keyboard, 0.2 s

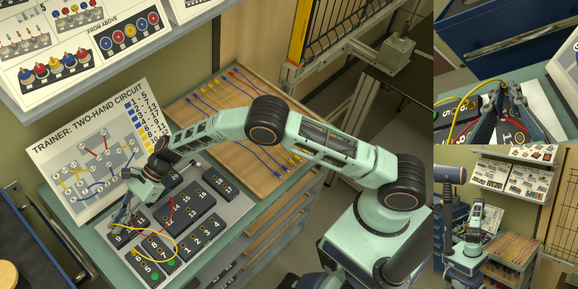R -283 1128 555, -57 61 -56, -67 5 74, 11. Base. Camera 1208, 1 80 61, 100 -1 0

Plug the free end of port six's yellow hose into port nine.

> f4 x11
